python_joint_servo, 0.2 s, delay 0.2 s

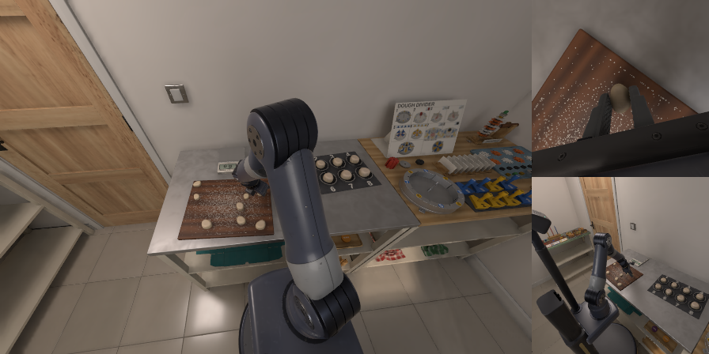R joints -20 40 99 -37 36 94, 509 76 57, 28 -28 -92, -71 -71 0, 26. Torso joints 543. Base. Head -10 48. Camera 19 140 707, 66 -12 -74, -18 -98 0
arm.servo_j([-0.342, 0.701, 1.724, -0.640, 0.636, 1.632])
arm.gripper.move(0.026)
torso.move(0.543)
base.move(0.000, 0.000, 0.000)
head.move(-0.176, 0.839)

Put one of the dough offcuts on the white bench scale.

arm.servo_j([-0.316, 0.705, 1.570, -0.511, 0.667, 1.249])
arm.gripper.move(0.025)
